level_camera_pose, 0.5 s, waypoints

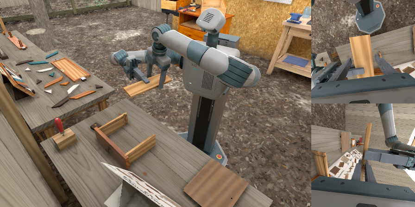R -49 547 865, 59 18 -79, 11 -98 -15, 12. L -5 541 878, -12 98 14, 59 19 -79, 92. Base. Camera 911, 0 62 79, 100 0 0
R488637466559518421511402485012 L499635469488598514559519421092 B500500500

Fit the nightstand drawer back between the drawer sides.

R488637466559519421511402485000 L500632469488598514559518421097
